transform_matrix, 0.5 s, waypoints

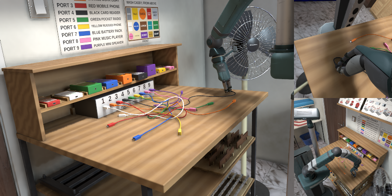R 265 479 810, 48 5 -87, -77 -44 -45, 2, tips 16 38 124, 23 55 125, 7 54 126. Base. Camera -947 7 1117, 75 61 -25, 61 -79 -8
matrix: 0.412 -0.773 0.483 0.265 -0.894 -0.445 0.052 0.479 0.175 -0.453 -0.874 0.810; gripper: 0.002; thumb: 0.016 0.038 0.124; index: 0.023 0.055 0.125; middle: 0.007 0.054 0.126
base: 0.000 0.000 0.000

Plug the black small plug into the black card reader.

matrix: 0.641 -0.656 0.399 0.233 -0.746 -0.654 0.125 0.546 0.179 -0.377 -0.909 0.803; gripper: 0.001; thumb: 0.016 0.039 0.124; index: 0.023 0.056 0.125; middle: 0.007 0.053 0.125
